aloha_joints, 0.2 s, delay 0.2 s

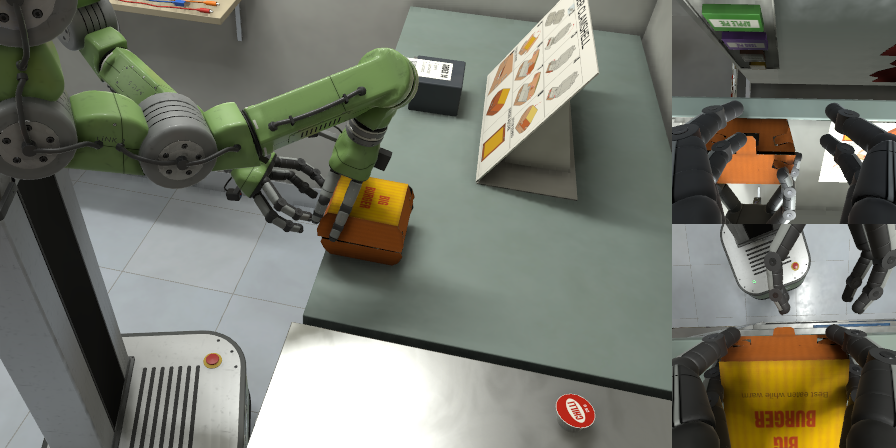R joints -19 -11 66 47 128 151 67, 424 -34 922, -26 8 -96, 30 95 0, 83, tips 18 -50 146, 18 49 147, -18 70 149, -18 -70 149. L joints -47 -47 25 99 -48 -35 -14, 383 31 861, 84 -28 -47, 31 95 0, 80, tips 18 48 146, 18 -48 146, -18 -48 146, -18 48 147. Torso joints 783. Base. Camera 342 -836 1616, 8 73 -68, 100 -8 3
[-0.820, -0.826, 0.436, 1.725, -0.837, -0.617, -0.240, 0.63, 0.018, 0.048, 0.146, 0.018, -0.048, 0.146, -0.018, -0.048, 0.146, -0.018, 0.048, 0.147, -0.334, -0.196, 1.156, 0.816, 2.226, 2.637, 1.175, 0.66, 0.018, -0.050, 0.146, 0.018, 0.049, 0.147, -0.018, 0.070, 0.149, -0.018, -0.070, 0.149, 0.783, 0.000, 0.000, 0.000]

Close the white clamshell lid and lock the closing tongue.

[-0.730, -0.787, 0.492, 1.665, -0.726, -0.559, -0.421, 0.63, 0.018, 0.048, 0.146, 0.018, -0.048, 0.146, -0.018, -0.048, 0.146, -0.018, 0.048, 0.147, -0.337, -0.194, 1.155, 0.816, 2.225, 2.637, 1.177, 0.66, 0.018, -0.050, 0.147, 0.018, 0.049, 0.147, -0.018, 0.056, 0.153, -0.018, -0.057, 0.153, 0.783, 0.000, 0.000, 0.000]
